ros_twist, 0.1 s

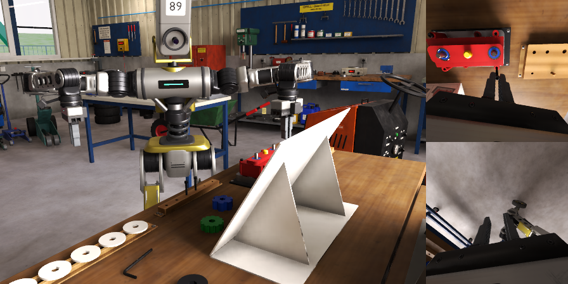R 330 -330 132, 1 0 -100, -89 -45 -1, 28. L 366 378 134, 0 0 -100, -57 82 0, 8. Base. Camera 1502 28 412, -96 8 -25, 9 100 -2

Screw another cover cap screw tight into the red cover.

right_twist: {linear: {x: 0.000, y: 0.000, z: 0.000}, angular: {x: 0.00, y: 0.00, z: 0.00}}
right_gripper: {position: 0.028}
left_twist: {linear: {x: 0.002, y: 0.002, z: -0.017}, angular: {x: -0.04, y: -0.01, z: -0.13}}
left_gripper: {position: 0.000}
cmd_vel: {linear: {x: 0.000, y: 0.000}, angular: {z: 0.00}}
